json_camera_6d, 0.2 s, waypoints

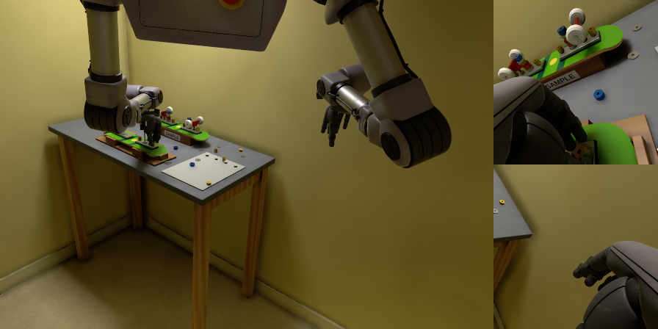R 256 -88 1041, -8 90 43, 9 -42 90, 96, tips 15 -12 123, 26 105 124, 5 106 125, -16 106 122, -40 102 103. L -360 -91 1295, -8 90 42, -21 40 -89, 15, tips 15 -32 124, 22 -63 125, 5 -62 125, -11 -40 65, -27 -38 59. Base. Camera 1348, 8 -90 -43
{"right": {"position": [0.256, -0.088, 1.041], "rotation": [-0.993, -0.113, 0.043, 0.087, -0.419, 0.904], "gripper": 0.096, "thumb": [0.015, -0.012, 0.123], "index": [0.026, 0.105, 0.124], "middle": [0.005, 0.106, 0.125], "ring": [-0.016, 0.106, 0.122], "little": [-0.040, 0.102, 0.103]}, "left": {"position": [-0.360, -0.091, 1.295], "rotation": [0.974, 0.163, -0.158, -0.212, 0.400, -0.891], "gripper": 0.015, "thumb": [0.015, -0.032, 0.124], "index": [0.022, -0.063, 0.125], "middle": [0.005, -0.062, 0.125], "ring": [-0.011, -0.040, 0.065], "little": [-0.027, -0.038, 0.059]}, "base": [0.000, 0.000, 0.000]}

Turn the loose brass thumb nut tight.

{"right": {"position": [0.256, -0.088, 1.041], "rotation": [-0.993, -0.113, 0.043, 0.087, -0.419, 0.904], "gripper": 0.096, "thumb": [0.015, -0.012, 0.123], "index": [0.026, 0.105, 0.124], "middle": [0.005, 0.106, 0.125], "ring": [-0.016, 0.106, 0.122], "little": [-0.040, 0.102, 0.103]}, "left": {"position": [-0.361, -0.091, 1.295], "rotation": [0.971, 0.172, -0.166, -0.223, 0.396, -0.891], "gripper": 0.007, "thumb": [0.015, -0.036, 0.124], "index": [0.022, -0.059, 0.125], "middle": [0.005, -0.058, 0.125], "ring": [-0.012, -0.040, 0.065], "little": [-0.027, -0.038, 0.059]}, "base": [0.000, 0.000, 0.000]}
